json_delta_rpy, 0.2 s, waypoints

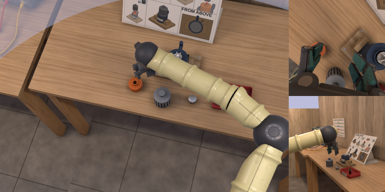R 675 311 111, 17 15 -97, 69 -72 1, 79. Camera 148 -124 1507, 28 26 -92, 52 -85 -8

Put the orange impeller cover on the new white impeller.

{"arm": {"position": {"x": -45.6, "y": 40.3, "z": -28.0}, "rotation": {"roll": -8.5, "pitch": 9.5, "yaw": 3.6}}}
